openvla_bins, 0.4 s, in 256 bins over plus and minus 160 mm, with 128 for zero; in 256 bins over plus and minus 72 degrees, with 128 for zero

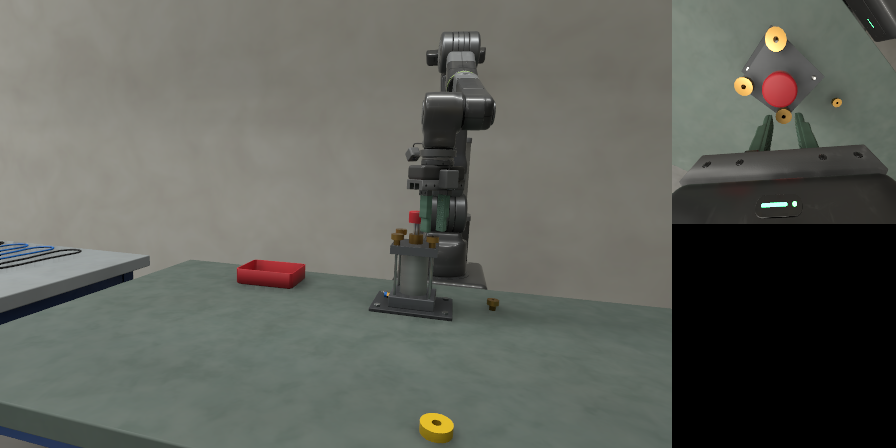R 198 4 833, -3 99 14, 87 -5 48, 31. Base. Camera 300, 3 -99 -14

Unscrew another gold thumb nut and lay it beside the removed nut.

127 142 130 127 145 130 0 128 128 128
